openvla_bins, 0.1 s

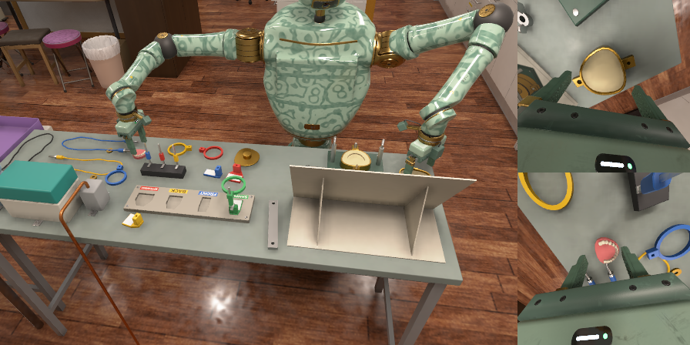R -437 -100 1343, 5 73 68, -28 66 -70, 62. L 502 -8 1157, 5 73 68, 81 -42 40, 110. Base. Camera 855, -4 -74 -67

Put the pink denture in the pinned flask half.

127 129 128 128 128 128 143 128 129 129 127 128 128 255 128 128 128
